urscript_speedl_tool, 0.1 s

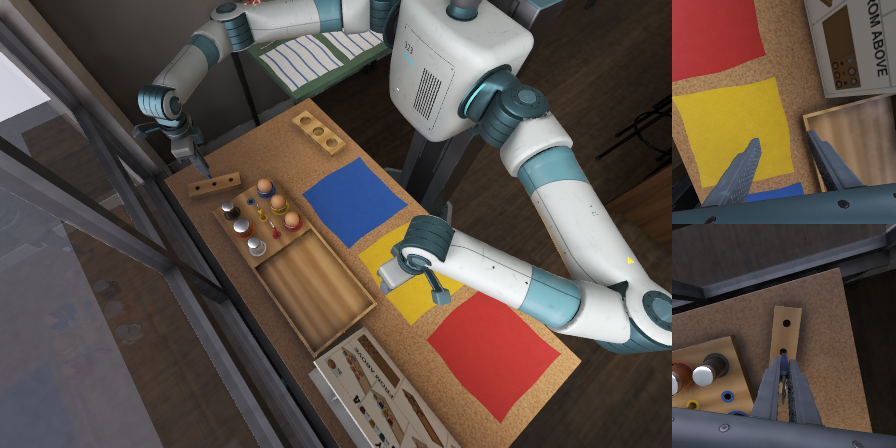R -408 780 554, 0 100 0, -25 0 97, 11. L 145 726 189, 0 100 1, -85 0 -52, 66. Base. Camera 892, 0 91 42, 100 1 0

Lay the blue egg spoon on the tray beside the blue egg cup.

speedl(in_tool([-0.034, -0.027, -0.093, -0.01, 0.02, 0.43]), a=5) # right
rq_move(238) # right
speedl(in_tool([0.000, 0.000, 0.000, 0.00, 0.00, 0.00]), a=5) # left
rq_move(123) # left
set_base([0.000, 0.000, 0.00])
